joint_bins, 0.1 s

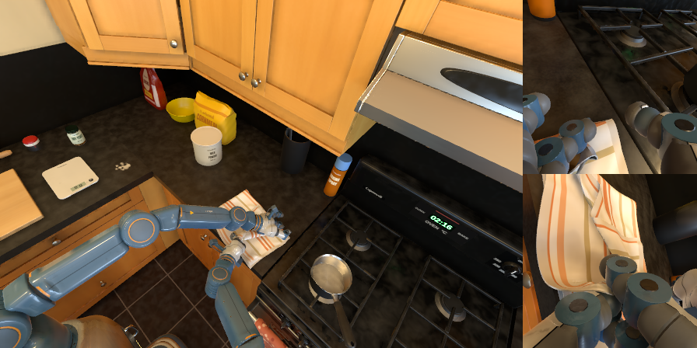R joints 33 86 55 102 10 -42 -62, 621 36 968, 79 43 -44, 58 -29 76, 0, tips 0 5 110, 24 1 115, -21 -7 110. L joints 1 83 21 46 -149 -8 -154, 778 -64 998, 70 -54 -47, -46 -84 28, 46, tips 0 25 116, 15 -62 117, -15 -24 118. Torso joints 273. Camera 296 -293 1870, 53 41 -74, 67 -74 8

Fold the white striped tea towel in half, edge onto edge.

129 131 130 129 128 124 128 0 128 128 128 128 128 128 128 128 128 128 128 128 128 128 128 128 100 128 128 128 128 128 128 128 128 128 128
